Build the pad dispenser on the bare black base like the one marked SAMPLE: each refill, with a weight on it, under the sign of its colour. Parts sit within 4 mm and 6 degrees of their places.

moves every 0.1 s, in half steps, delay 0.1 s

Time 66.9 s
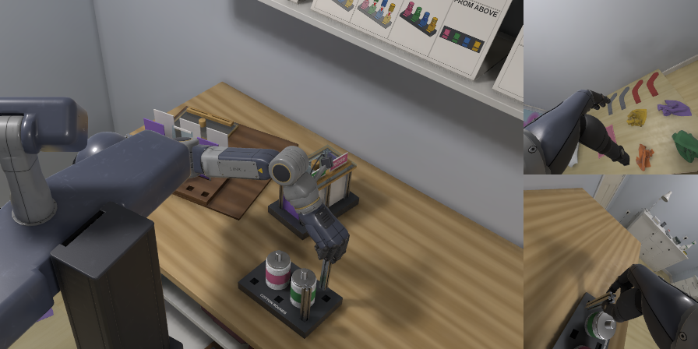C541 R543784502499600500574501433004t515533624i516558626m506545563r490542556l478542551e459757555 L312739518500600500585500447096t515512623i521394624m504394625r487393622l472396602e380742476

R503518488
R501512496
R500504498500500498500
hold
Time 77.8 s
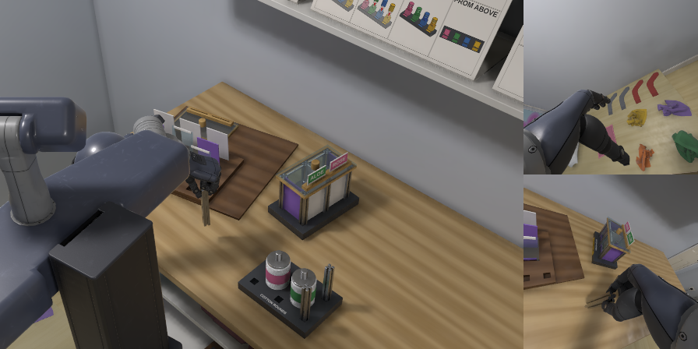C541 R472780551500600501596500527004t515533625i517559625m507545563r490542556l478542551e387772527 L312739519500600500585500447096t515512623i521394624m504394625r487393622l472396602e380742476

R557508395498554500500
R559506395500554500500
R562506398500554500500
R568504401498550500500
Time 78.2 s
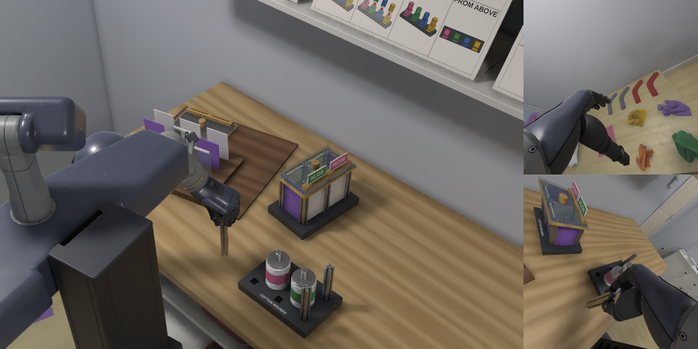C541 R486783526500600500598501479004t515533625i517559625m507545563r490542556l478542551e396773536 L312739519500600500585500447096t515512623i521394624m504394625r487393622l472396602e380742476

R573502405498546500500
R578500410500544498500
R578498425500538498500
R576498444498530500500
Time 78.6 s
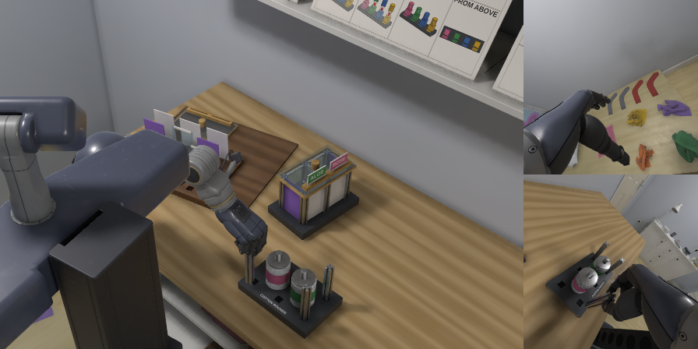C541 R501783506500600500584501446004t515533625i517559625m507545563r490542556l478542551e421771550 L312739519500600500585500447096t515512623i521394624m504394625r487393622l472396602e380742476

R563502470498522500500t503512496r500501500
R546508491500514498500
R525512500500508498500
R508514500
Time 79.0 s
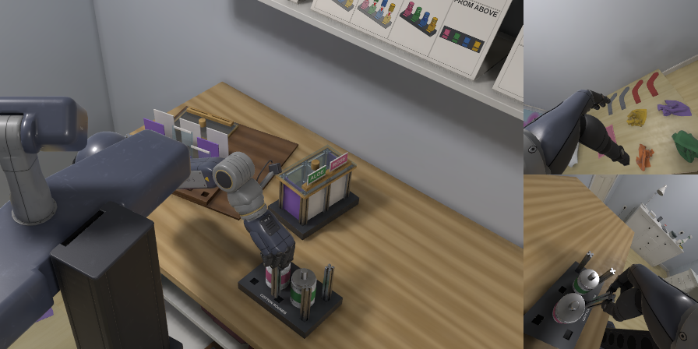C541 R515784499499600500574501432004t516533624i517559625m507545563r490543556l478542551e438768553 L312739518500600500585500447096t515512623i521394624m504394625r487393622l472396602e380742476

R500510498
hold
hold
hold
